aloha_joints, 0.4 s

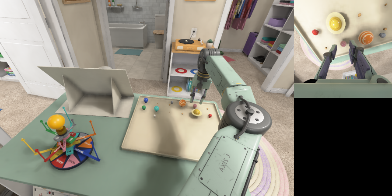R joints 54 99 -88 50 -84 97 -150, 814 -327 66, -1 0 -100, 55 84 0, 36. Torso joints 539. Base. Camera 242 -6 532, 79 -6 -61, -7 -100 0
[0.949, 1.728, -1.543, 0.875, -1.469, 1.698, -2.627, 0.30, 0.539, 0.000, 0.000, 0.000]

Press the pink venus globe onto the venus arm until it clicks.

[0.948, 1.720, -1.546, 0.877, -1.473, 1.689, -2.625, 0.30, 0.539, 0.000, 0.000, 0.000]
